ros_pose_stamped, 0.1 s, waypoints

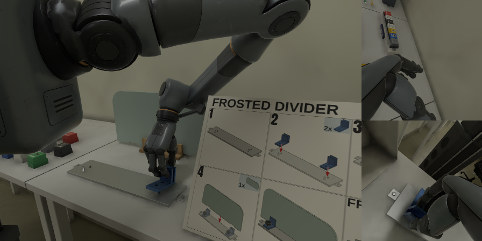R 254 -278 53, 8 -5 -100, -88 46 -9, 16, tips 18 26 124, 25 58 124, 6 58 122, -14 43 56. L 538 126 373, 54 -75 -38, -63 -66 40, 96, tips 17 13 122, 29 -106 123, 6 -107 125, -18 -107 121. Base. Camera -323 -357 363, 96 5 -28, 4 -100 -5
right_pose: {position: {x: 0.2538, y: -0.2779, z: 0.0532}, orientation: {x: -0.516, y: 0.855, z: -0.041, w: 0.024}}
right_gripper: {position: 0.0158}
right_thumb: {thumb_x: 0.0179, thumb_y: 0.0260, thumb_z: 0.1242}
right_index: {index_x: 0.0245, index_y: 0.0584, index_z: 0.1241}
right_middle: {middle_x: 0.0056, middle_y: 0.0583, middle_z: 0.1225}
right_ring: {ring_x: -0.0136, ring_y: 0.0429, ring_z: 0.0563}
left_pose: {position: {x: 0.5383, y: 0.1261, z: 0.3731}, orientation: {x: 0.805, y: -0.203, z: 0.428, w: 0.358}}
left_gripper: {position: 0.0960}
left_thumb: {thumb_x: 0.0168, thumb_y: 0.0126, thumb_z: 0.1220}
left_index: {index_x: 0.0291, index_y: -0.1060, index_z: 0.1235}
left_middle: {middle_x: 0.0056, middle_y: -0.1069, middle_z: 0.1246}
left_ring: {ring_x: -0.0180, ring_y: -0.1070, ring_z: 0.1210}
base: {forward: 0.0000, left: 0.0000, turn_left: 0.000}

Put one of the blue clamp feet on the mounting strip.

right_pose: {position: {x: 0.2520, y: -0.2778, z: 0.0706}, orientation: {x: -0.517, y: 0.854, z: -0.047, w: 0.028}}
right_gripper: {position: 0.0002}
right_thumb: {thumb_x: 0.0229, thumb_y: 0.0680, thumb_z: 0.1050}
right_index: {index_x: 0.0228, index_y: 0.0381, index_z: 0.1153}
right_middle: {middle_x: 0.0056, middle_y: 0.0449, middle_z: 0.1164}
right_ring: {ring_x: -0.0135, ring_y: 0.0429, ring_z: 0.0562}
left_pose: {position: {x: 0.5378, y: 0.1255, z: 0.3733}, orientation: {x: 0.805, y: -0.203, z: 0.428, w: 0.358}}
